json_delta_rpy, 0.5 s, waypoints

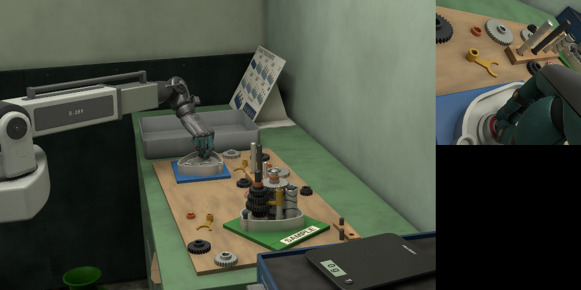R 617 284 61, -1 2 -100, 59 -81 -2, 1, tips 16 43 118, 23 56 122, 6 60 120, -8 30 74, -17 32 66. Base. Camera 306 -1556 695, 18 93 -31, 98 -20 -4

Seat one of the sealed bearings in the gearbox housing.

{"arm": {"position": {"x": -2.7, "y": 3.0, "z": -13.8}, "rotation": {"roll": 0.4, "pitch": 0.6, "yaw": 0.0}, "grip": 0.20, "thumb": {"thumb_x": -1.3, "thumb_y": -12.1, "thumb_z": 4.8}, "index": {"index_x": 2.0, "index_y": 9.7, "index_z": 1.9}, "middle": {"middle_x": 0.9, "middle_y": 4.0, "middle_z": 5.0}, "ring": {"ring_x": 0.1, "ring_y": 0.4, "ring_z": 3.8}, "little": {"little_x": 0.0, "little_y": 0.0, "little_z": 4.0}}}
